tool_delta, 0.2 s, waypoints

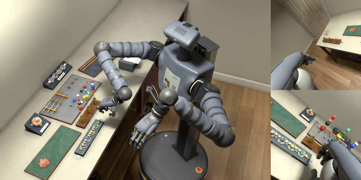R -151 1307 1160, -3 100 1, -93 -3 37, 17, tips 17 24 106, 17 69 108, 7 44 74, -10 40 66, -21 39 60. L 43 1046 801, 0 100 0, 83 0 56, 96, tips 15 12 123, 21 -106 124, 4 -106 125, -13 -107 122, -28 -104 102. Base. Camera 1420, 1 69 72, 100 -1 0

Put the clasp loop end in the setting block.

done
